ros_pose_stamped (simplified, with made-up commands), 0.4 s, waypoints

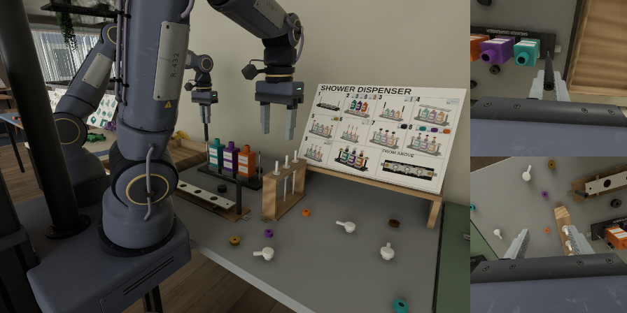R 372 -300 282, 0 0 -100, 19 98 0, 66. L 576 160 220, 0 0 -100, 0 100 0, 14. Base. Camera -163 -608 444, 72 60 -35, 63 -77 -2
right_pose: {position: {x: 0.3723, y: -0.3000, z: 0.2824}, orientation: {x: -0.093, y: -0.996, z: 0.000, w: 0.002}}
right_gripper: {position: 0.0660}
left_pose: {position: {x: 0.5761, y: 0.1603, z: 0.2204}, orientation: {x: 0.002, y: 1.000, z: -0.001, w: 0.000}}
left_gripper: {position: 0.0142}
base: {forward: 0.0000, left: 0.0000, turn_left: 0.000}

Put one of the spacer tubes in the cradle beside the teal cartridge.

right_pose: {position: {x: 0.3723, y: -0.2999, z: 0.2824}, orientation: {x: -0.093, y: -0.996, z: 0.000, w: 0.002}}
left_pose: {position: {x: 0.5761, y: 0.1602, z: 0.1461}, orientation: {x: 0.002, y: 1.000, z: -0.001, w: 0.001}}
left_gripper: {position: 0.0071}
base: {forward: 0.0001, left: -0.0001, turn_left: 0.000}
